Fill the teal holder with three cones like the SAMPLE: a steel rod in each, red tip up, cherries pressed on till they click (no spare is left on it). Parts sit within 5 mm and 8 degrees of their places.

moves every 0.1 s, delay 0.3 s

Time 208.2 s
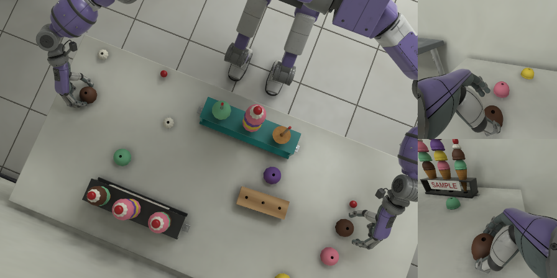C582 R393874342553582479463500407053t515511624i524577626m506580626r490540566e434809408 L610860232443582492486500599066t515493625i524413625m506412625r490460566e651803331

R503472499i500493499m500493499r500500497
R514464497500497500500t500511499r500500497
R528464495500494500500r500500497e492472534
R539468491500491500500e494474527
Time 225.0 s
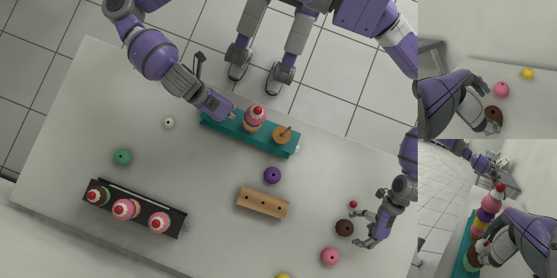C582 R506822322511598514580500440028t515523624i524566626m507566625r490542557e438798383 L610860232443582492486500599066t515493625i524413625m506412625r490460566e651803331

Rt500495500i500508500m500506500r500499501
Rt500495500i500508499m500506500r500499505
Rt500498500r500499505
Rr500499506
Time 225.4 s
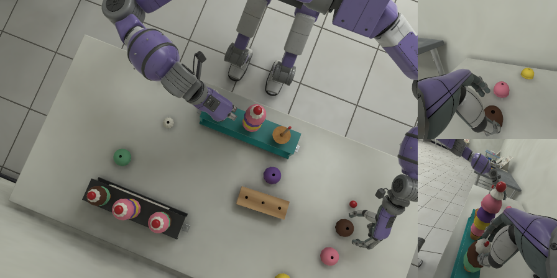C582 R506822322511598514580500440033t515521624i523569626m507569625r490542557e438799383 L610860232444582492486500599066t515493625i524413625m506412625r490460566e651803331

Rr500499504
Rm500501500
Ri500499500
Rr500500501
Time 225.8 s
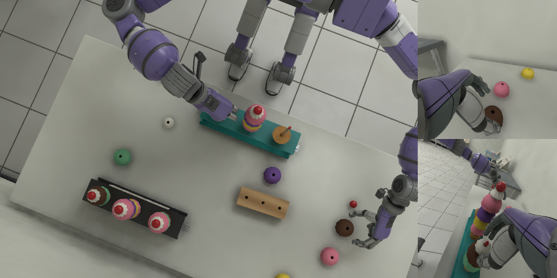C582 R506822322511598514580500440043t515518624i523576625m507575625r490541564e438799383 L610860232443582492486500599066t515493625i524413625m506412625r490460566e651803331

hold
R500497500
R498485500
R494474499t500503500i500498500m500498500
R479481495500502500500i500499500m500499500
R462496492500504500500t501507499i500497500m500497500r500500497e492493514
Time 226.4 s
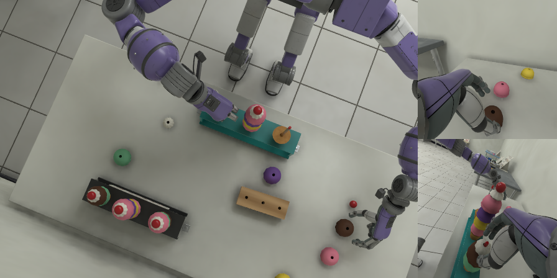C582 R506821322511598514580500440042t515518624i523575625m507576625r490540566e438798383 L610860232444582492486500599066t515493625i524413625m506412625r490460566e651803331

R453514495500505500500t500501500i500501500m499500500r499500500e489500525
R452524502500505500500t500504500i500498500m500498500r500500499e489504530
R456531510500504500500t500498500i500499500r500500502e489507536
R458534515500504500500t500503500r500500501
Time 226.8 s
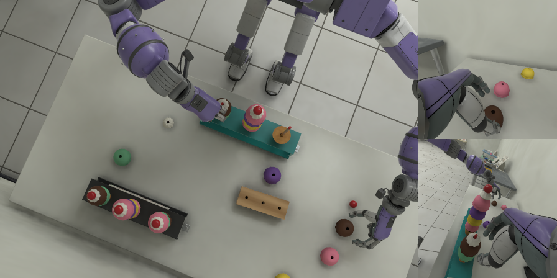C582 R495815320511598513577500437036t515523624i523573625m507574625r490540565e436795385 L610860232443582492486500599066t515493625i524413625m506412625r490460566e651803331

R461536519500505501500t500498500
R464536523500505501500
R468536528500505500500
R472536531500504500500
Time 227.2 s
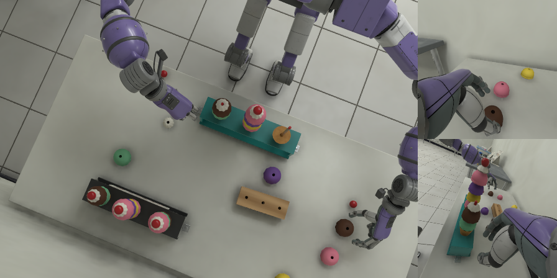C582 R477828324512598513573499432034t515524624i523572625m507572625r490540566e432797399 L610860232443582492486500599066t515493625i524413625m506412625r490460566e651803331

R473537534501504500500
R476536536500505500500
R479533538500505501500
R481532540500505501500
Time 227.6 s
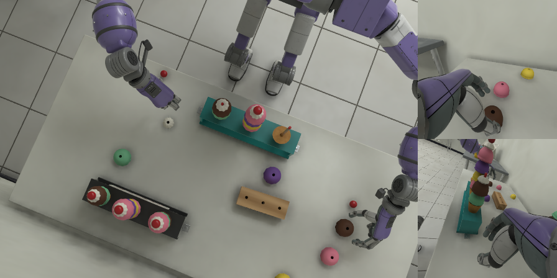C582 R464844336513598512569500427035t515522624i523572625m507572625r490540566e430797417 L610860232443582492486500599066t515493625i524413625m506412625r490460566e651803331

R486526536500504500500
R489521529500503500500
R494511516
hold
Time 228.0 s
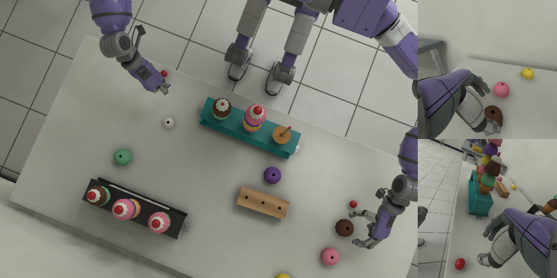C582 R456857352513599511563500422035t515522624i523572625m507572625r490540566e430790433 L610860232443582492486500599066t515493625i524413625m506412625r490460566e651803331

R500501500
hold
hold
hold
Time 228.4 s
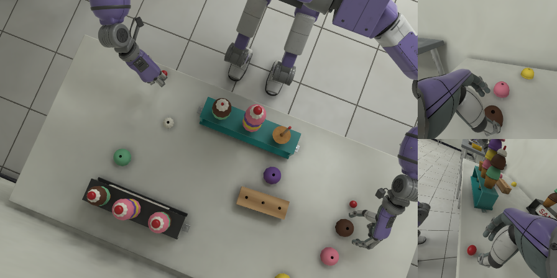C582 R454861358513599510562500421035t515522624i523572625m507572625r490540566e431786438 L610860232443582492486500599066t515493625i524413625m506412625r490460566e651803331

R503510502
R505520504
R506524505
R505522504
R505518504
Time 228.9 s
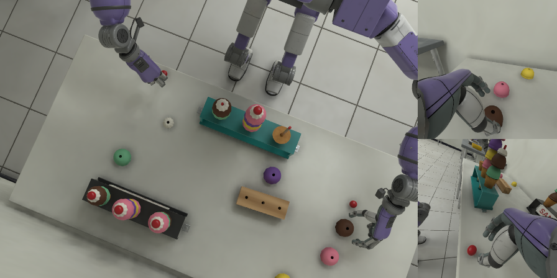C582 R454863358513599510562500421035t515522624i523572625m507572625r490540566e431786437 L610860232443582492486500599066t515493625i524413625m506412625r490460566e651803331

R504515504
R503509502
R501504500
hold
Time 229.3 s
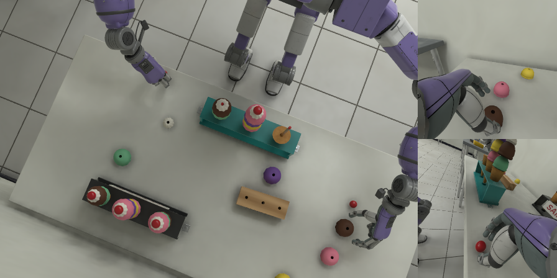C582 R456872360514599511562500421035t515522624i523572625m507572625r490540566e431790436 L610860232444582492486500599066t515493625i524413625m506412625r490460566e651803331

Rt500502500i500498500m500498500
Rt500504500i500496500m500496500
Rt500504500m500496500
Rt500504500i500496500m500496500
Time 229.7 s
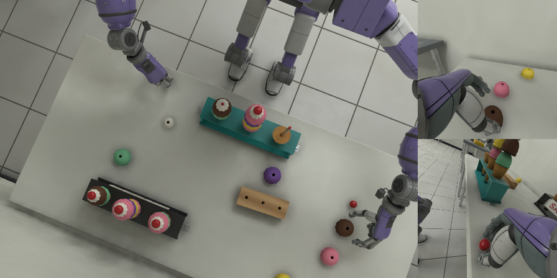C582 R457874360513599510562500421035t515522624i523572625m507572625r490540566e431791436 L610860232444582492486500599066t515493625i524413625m506412625r490460566e651803331

Rt500504500i501496500m500496500
Ri501496500m500496500
Rt500504500i500496500m500496500
Rt500504500i500496500m500496500
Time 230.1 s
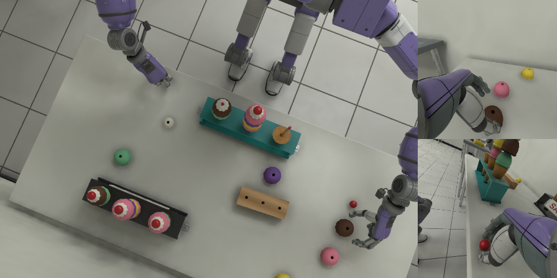C582 R457874360513599510562500421026t515526624i523567625m507567625r490540566e431791436 L610860232444582492486500599066t515493625i524413625m506412625r490460566e651803331

Rt500499500i499500500m500496500
Rt500501500i500499500m499500500
Rt500506498i499497499m500499499r500500499
Rt501511498i499495499m500498499r500500497
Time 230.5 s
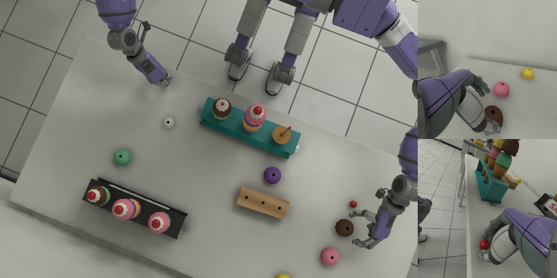C582 R457874360513599510562500421020t515529625i524564626m507563625r490540566e431791436 L610860232443582492486500599066t515493625i524413625m506412625r490460566e651803331

R500498500t501509498i499496499
R500486500i500495499m500496499r500500497
R502471498r500500497
R507460494
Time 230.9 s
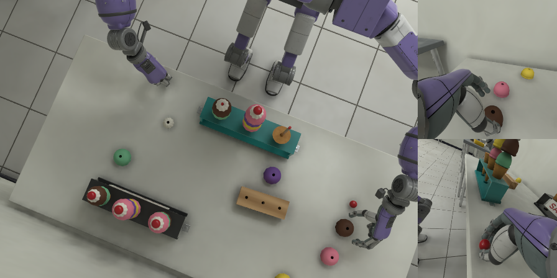C582 R457874360513599510562500421019t515530624i524564625m506563625r490540564e431791436 L610860232444582492486500599066t515493625i524413625m506412625r490460566e651803331

R512457489t501508498r500500497
R518457484r500501497
R522459479501500499500t501509497i498495498
R525459476t501510497i498494498m500496498r500501498
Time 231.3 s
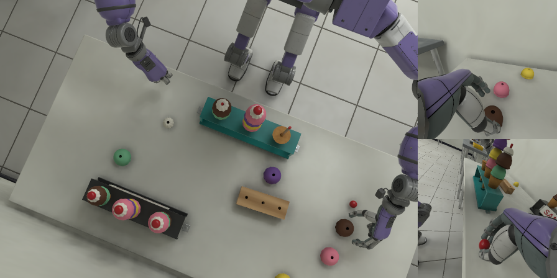C582 R459862359513599510562500421018t515530624i524563626m506562625r490540561e431786438 L610860232443582492486500599066t515493625i524413625m506412625r490460566e651803331

R525460476r500501498e496509479
R527460475e496510474
R527462475r500501499e497513469
R528465474t501511497m499496498r500501499
